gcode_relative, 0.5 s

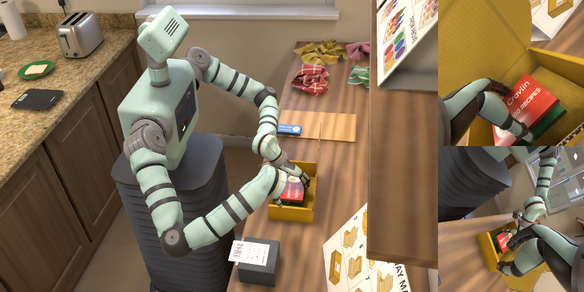R 427 -207 191, 25 9 -97, -32 95 0, 32, tips 13 17 104, 18 62 105, 4 61 105. L 448 -16 52, 0 0 -100, -100 -3 0, 77, tips 13 7 104, 18 -82 105, 3 -83 105. Base. Camera 590 -1094 1162, -27 72 -64, 96 26 -11

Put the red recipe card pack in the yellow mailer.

T1 G91 G1 X0.0 Y0.0 Z0.0 A0.0 B0.0 C0.0 S31.8
T2 G91 G1 X0.2 Y-0.1 Z-17.9 A0.0 B0.0 C0.0 S62.3
T2 M100 (thumb) -0.7 4.9 -0.4
T2 M100 (index) 0.7 -3.1 0.6
T2 M100 (middle) -0.3 -1.2 -0.2
